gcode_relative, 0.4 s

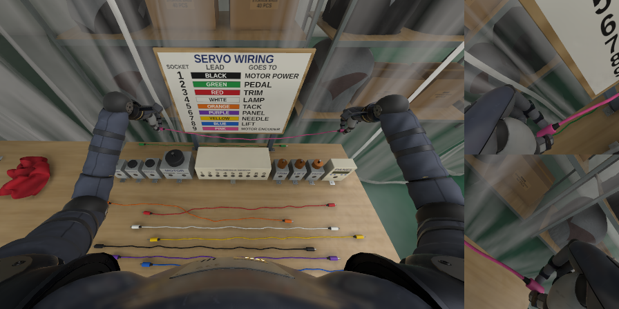R 602 -484 217, 1 -19 -98, 100 -1 1, 2, tips 15 33 124, 16 58 126, 6 44 67, -10 42 59, -21 41 53. L 611 319 218, -1 0 -100, -100 1 1, 1, tips 15 -36 124, 16 -59 126, 7 -45 63, -10 -43 56, -22 -42 51. Base. Head 0 54. Camera 123 0 698, 58 0 -81, 0 -100 0

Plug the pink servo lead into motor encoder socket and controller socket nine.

T1 G91 G1 X0.2 Y1.0 Z-0.2 A0.0 B0.0 C0.0 S0.0
T2 G91 G1 X0.2 Y0.9 Z-0.1 A0.0 B0.0 C0.0 S0.2
M100 (base) -7.5 0.0 -0.1
